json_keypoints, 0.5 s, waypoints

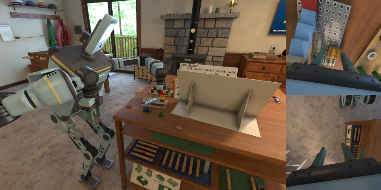R 400 -285 150, 0 1 -100, -18 98 1, 50. L 541 277 28, -1 0 -100, -18 98 0, 50. Base. Camera 840 -710 540, -37 82 -43, 91 41 0
{"right": {"points": [400.4, -285.4, 270.1, 406.8, -319.3, 149.9, 394.1, -250.0, 150.4]}, "left": {"points": [541.7, 277.3, 147.8, 534.6, 311.7, 27.7, 547.0, 242.3, 27.8]}, "base": [0.0, 0.0, 0.000]}

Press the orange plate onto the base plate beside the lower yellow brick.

{"right": {"points": [400.4, -285.4, 270.0, 406.7, -319.3, 149.8, 394.0, -250.0, 150.2]}, "left": {"points": [537.7, 309.1, 210.8, 526.5, 343.1, 90.9, 546.8, 275.6, 90.7]}, "base": [0.0, 0.1, 0.000]}
